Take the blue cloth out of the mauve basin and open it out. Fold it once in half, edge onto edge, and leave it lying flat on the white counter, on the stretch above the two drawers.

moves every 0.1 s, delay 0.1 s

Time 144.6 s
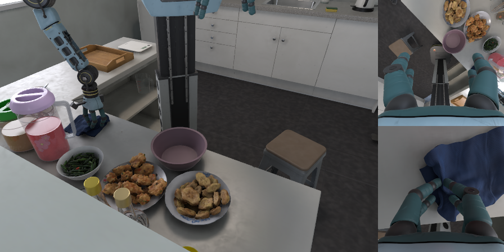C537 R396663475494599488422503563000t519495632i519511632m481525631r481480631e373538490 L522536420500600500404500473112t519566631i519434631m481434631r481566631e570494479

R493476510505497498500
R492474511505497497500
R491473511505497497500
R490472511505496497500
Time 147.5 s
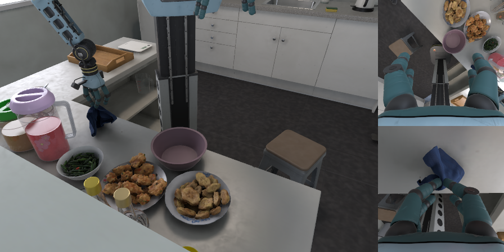C537 R405636475500600500413500549000t519495632i519511632m481526631r481480631e375511480 L522536420500600500404500473112t519566631i519434631m481434631r481566631e570494479

R500499502
hold
hold
hold
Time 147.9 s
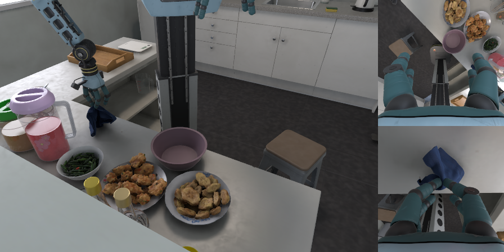C537 R405636475500600500413500549000t519495632i519511632m481526631r481480631e376511480 L522536420500600500404500473112t519566631i519434631m481434631r481566631e570494479

hold
Rt500512493i500476487
Rt500495499i500503499
hold
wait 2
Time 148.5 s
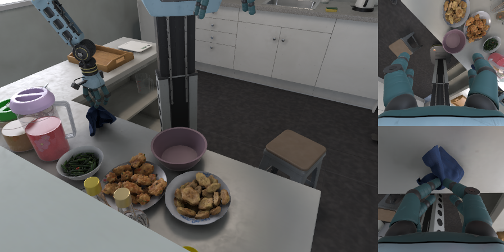C537 R405636475500600500413500549003t519492631i519511631m481526631r481480631e376511480 L522536420500600500404500473112t519566631i519434631m481434631r481566631e570494479

hold
hold
hold
hold
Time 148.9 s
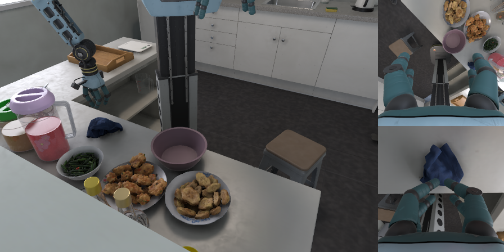C537 R405636475500600500413500549007t519490631i519513631m481526631r481480631e376511480 L522536420500600500404500473112t519566631i519434631m481434631r481566631e570494479

hold
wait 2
R501500501t500498500i500502500m500497500r500503500
R502502499497505503500t500483500i500514500m500502500r500492500
R502505496495511507500t500474500i500523500m500512500r500482500
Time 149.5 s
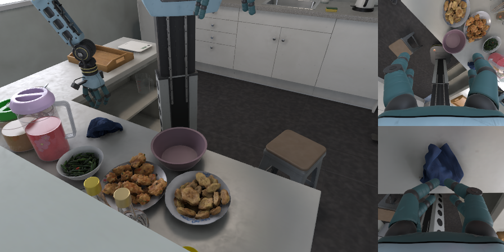C537 R405637475500600500413500549008t519490631i519514631m481525631r481481631e376511480 L522536420500600500404500473112t519566631i519434631m481434631r481566631e570494479

R503507494493515509500t500476499
R503507493492517510500i500514499
R503507492491517510500
R503507492491517510500
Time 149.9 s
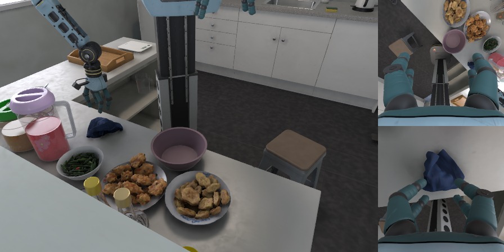C537 R406639473490599494422496562054t519465631i519534632m481535631r481465631e373518483 L522536420500600500404500473112t519566631i519434631m481434631r481566631e570494479

R503508493491516510500
R503508493492516510500
R503508493492517510500
R503507493492517510500
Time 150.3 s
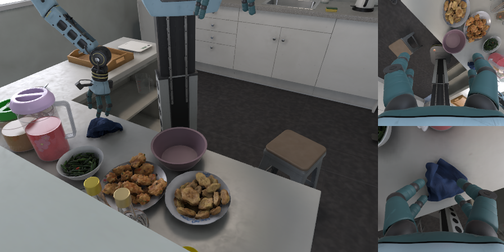C537 R406642470477596487437495577058t519463631i519537631m481537631r481463631e372529486 L522536420500600500404500473112t519566631i519434631m481434631r481566631e570494479

R503507493492517509500
R503508492492516509500
R503508492492516510500
R503508493492515510500
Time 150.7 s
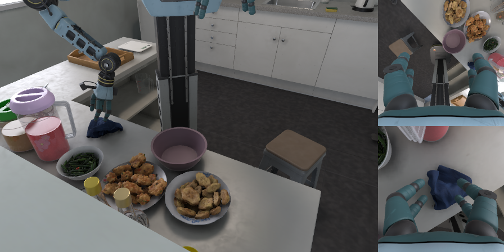C537 R406644466463592485455497589058t519463631i519537631m481537631r481463631e374541491 L522536420500600500404500473112t519566631i519434631m481434631r481566631e570494479

R503504496494511507500
R502502499
hold
hold
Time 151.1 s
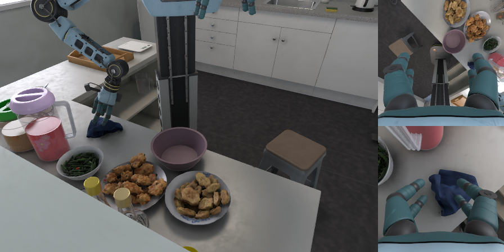C537 R407647464453587484468500595058t519463631i519537631m481537631r481463631e377551493 L522536420500600500404500473112t519566631i519434631m481434631r481566631e570494479

hold
Rm500513499
Rm500510500
hold
Rm500505501
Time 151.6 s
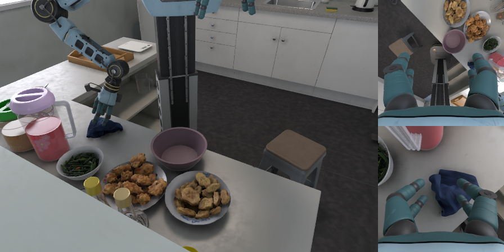C537 R407647464453587484468500595058t519463631i519537631m481544631r481463631e377551493 L522536420500600500404500473112t519566631i519434631m481434631r481566631e570494479

Rm500505501
hold
Rm500505500
Rm500505500
Rm500505500
Rm500505500
Rm500505500
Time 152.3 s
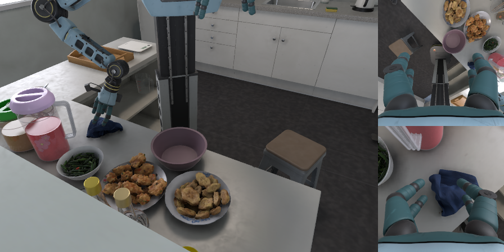C537 R407647464453587484468500595058t519463631i519537631m481555632r481463631e377551493 L522536420500600500404500473112t519566631i519434631m481434631r481566631e570494479

Rm500505500
Rm500505499
R500500501m500505499
R499506500m500505499
R498513499
R497518499m500504499
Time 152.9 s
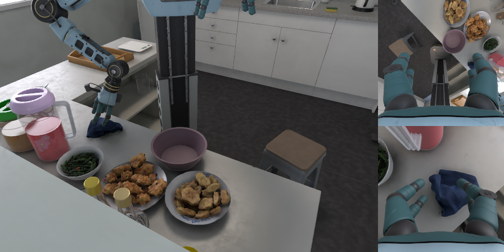C537 R407647464453587484468500595058t519463631i519537631m481562631r481463631e377551493 L522536420500600500404500473112t519566631i519434631m481434631r481566631e570494479

R497520499m500504499
R497520499m500504499
R497520499
R497520498
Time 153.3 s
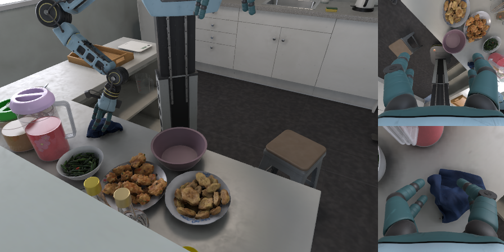C537 R405654463453587484468500595058t519463631i519537631m481567630r481463631e379556495 L522536420500600500404500473112t519566631i519434631m481434631r481566631e570494479

R497519498m500501500
R498512499
R499505501
hold
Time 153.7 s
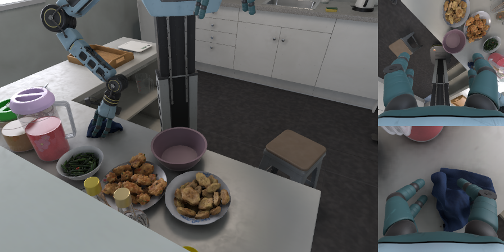C537 R404661462453587484468500595058t519463631i519537631m481569630r481463631e381560495 L522536420500600500404500473112t519566631i519434631m481434631r481566631e570494479

R501500502
hold
Rt500507500i500491500
Rt500516501i500492501
Rt500517500i500485498
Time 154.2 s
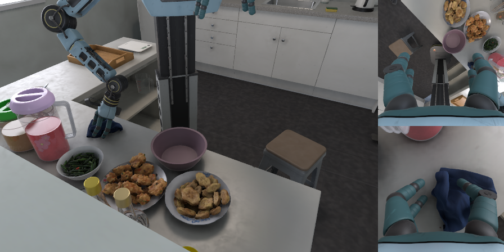C537 R404661462453587484468500595056t519464631i519536631m481569630r481463631e381560496 L522536420500600500404500473112t519566631i519434631m481434631r481566631e570494479

Rt500517500i500486498
Rt500517498i500486497
Rt500517497i500488498
Rt500515496i500489498
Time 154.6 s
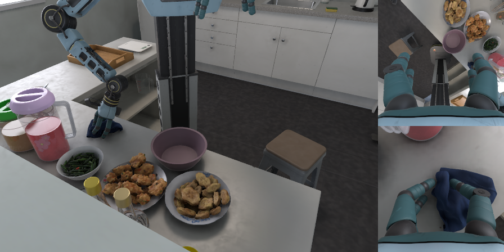C537 R404661462453587484468500595020t519484631i519521630m481569630r481463631e381560496 L522536420500600500404500473112t519566631i519434631m481434631r481566631e570494479

Ri500489498
Ri500490497
Ri500489497
Ri500489497
hold
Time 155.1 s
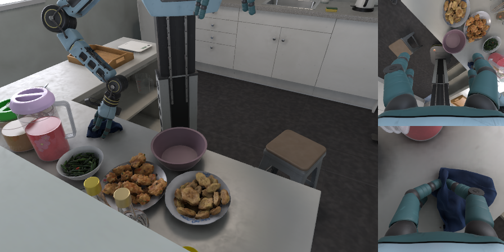C537 R404661462453587484468500595000t519495629i519511629m481569630r481463631e381560496 L522536420500600500404500473112t519566631i519434631m481434631r481566631e570494479

Ri500488496
Ri500488495
R502497501i500487495
R506487502501498497500
R511476503502496495500
R515468503503494492500
R518465501503493491500
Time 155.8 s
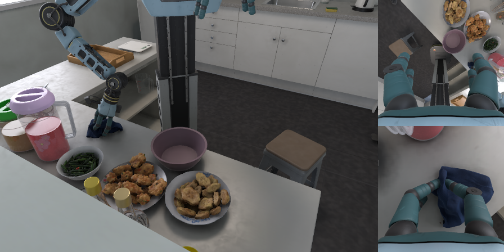C537 R406658463456588484466500594000t519494629i519510630m481569630r481463631e380557495 L522536420500600500404500473112t519566631i519434631m481434631r481566631e570494479

R521463498505492489500
R523462495506490488500
R525461492507489486500
R526460489507488485500
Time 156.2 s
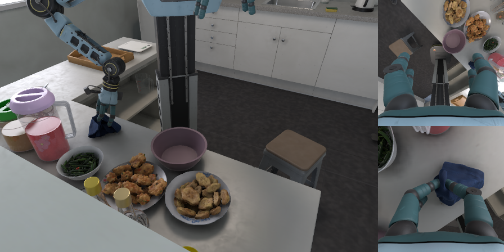C537 R413645462468594485457500590000t519494629i519510630m481569630r481463631e375545491 L522536420500600500404500473112t519566631i519434631m481434631r481566631e570494479

R527460488507488484500
R526459488507488485500
R526458488508489487500
R526456489508490489500
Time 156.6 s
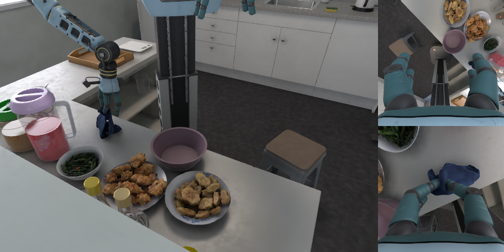C537 R422632458488599490445501583000t519494629i519510630m481569630r481463631e373530485 L522536420500600500404500473112t519566631i519434631m481434631r481566631e570494479

R525454489507491492500
R525453489506492494500
R524452489506492495500
R523451490506492496500
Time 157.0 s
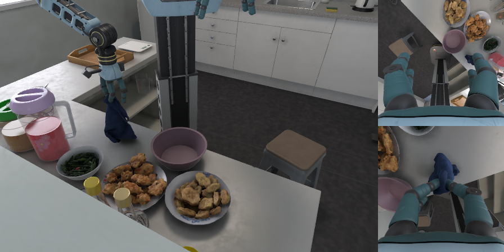C537 R431616454499600498436501577000t519494629i519510630m481569630r481463631e373521483 L522536420500600500404500473112t519566631i519434631m481434631r481566631e570494479

R521451491505492497500
R519450493503493498500
R515449495502494499500
R512447497500495499500
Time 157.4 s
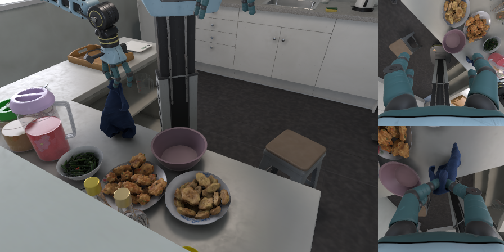C537 R439599450502600504429499570000t519494629i519510630m481569630r481463631e373520483 L522536420500600500404500473112t519566631i519434631m481434631r481566631e570494479

R510446498500496500500
R509446499499496500500
R509446499499496501500
R508449499499496501500
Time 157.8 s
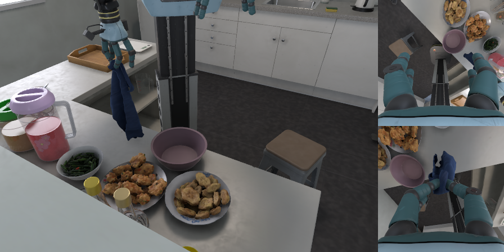C537 R443580449503600504425499566000t519494629i519510630m481569630r481463631e374521482 L522536420500600500404500473112t519566631i519434631m481434631r481566631e570494479

R505464499499497501500
hold
R501495501
hold
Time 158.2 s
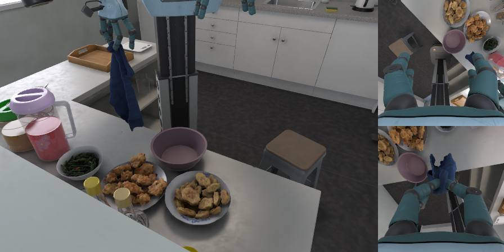C537 R445567448502600503423500563000t519494629i519510630m481569630r481463631e377533477 L522536420500600500404500473112t519566631i519434631m481434631r481566631e570494479

hold
hold
hold
hold
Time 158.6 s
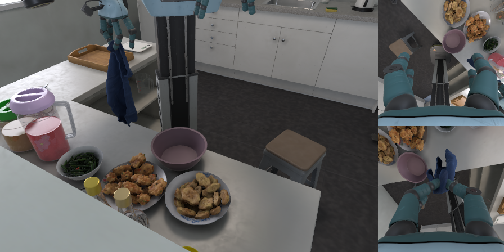C537 R445566449501600503423499563000t519494629i519510630m481569630r481463631e377533477 L522536420500600500404500473112t519566631i519434631m481434631r481566631e570494479

hold
hold
hold
hold
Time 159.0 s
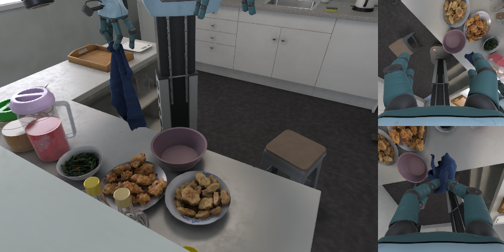C537 R445566448502600503423499563000t519494629i519510630m481569630r481463631e377533476 L522536420500600500404500473112t519566631i519434631m481434631r481566631e570494479

hold
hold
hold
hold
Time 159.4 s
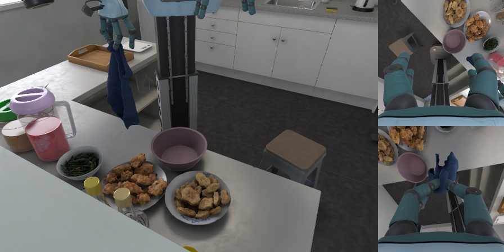C537 R445566448501600503423499563000t519494629i519510630m481569630r481463631e377533477 L522536420500600500404500473112t519566631i519434631m481434631r481566631e570494479

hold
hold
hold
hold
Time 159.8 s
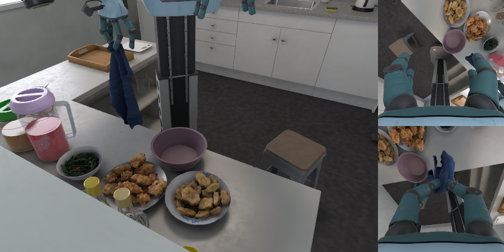C537 R445566448502600503423499563000t519494629i519510630m481569630r481463631e377533477 L522536420500600500404500473112t519566631i519434631m481434631r481566631e570494479

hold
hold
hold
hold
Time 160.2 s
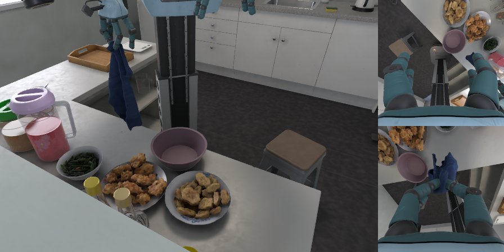C537 R445566448502600503423499563000t519494629i519510630m481569630r481463631e377533477 L522536420500600500404500473112t519566631i519434631m481434631r481566631e570494479

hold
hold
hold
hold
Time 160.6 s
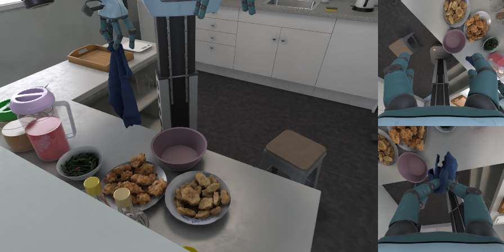C537 R445566448502600503423499563000t519494629i519510630m481569630r481463631e377533477 L522536420500600500404500473112t519566631i519434631m481434631r481566631e570494479

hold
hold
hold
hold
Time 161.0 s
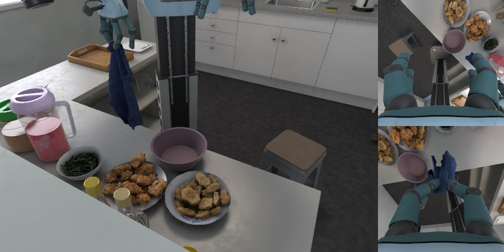C537 R445566448502600503423499563000t519494629i519510630m481569630r481463631e377533477 L522536420500600500404500473112t519566631i519434631m481434631r481566631e570494479

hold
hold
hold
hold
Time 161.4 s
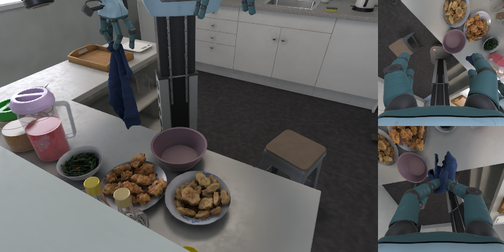C537 R445566448502600503423499563000t519494629i519510630m481569630r481463631e377533477 L522536420500600500404500473112t519566631i519434631m481434631r481566631e570494479

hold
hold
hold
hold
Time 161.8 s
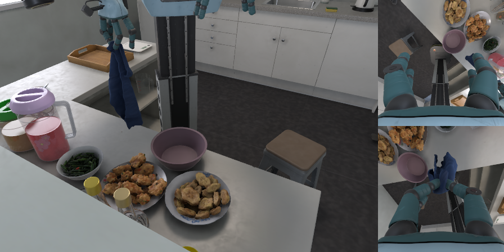C537 R445566448502600503423499563000t519494629i519510630m481569630r481463631e377533477 L522536420500600500404500473112t519566631i519434631m481434631r481566631e570494479

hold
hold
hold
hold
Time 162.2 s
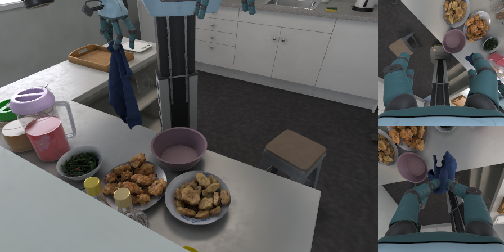C537 R445566448502600503423499563000t519494629i519510630m481569630r481463631e377533477 L522536420500600500404500473112t519566631i519434631m481434631r481566631e570494479

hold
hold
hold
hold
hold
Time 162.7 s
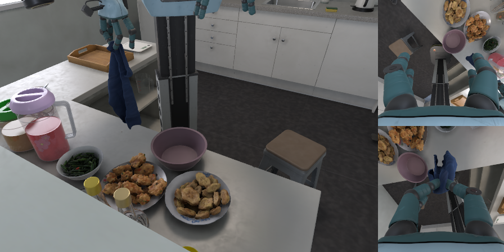C537 R445566448502600503423499563000t519494629i519510630m481569630r481463631e377533477 L522536420500600500404500473112t519566631i519434631m481434631r481566631e570494479

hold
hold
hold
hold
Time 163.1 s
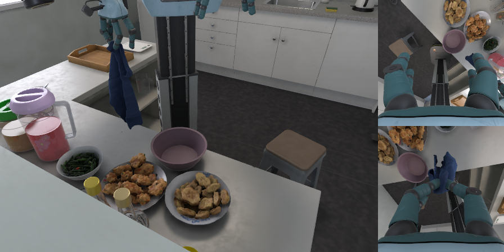C537 R445566448502600503423499563000t519494629i519510630m481569630r481463631e377533477 L522536420500600500404500473112t519566631i519434631m481434631r481566631e570494479

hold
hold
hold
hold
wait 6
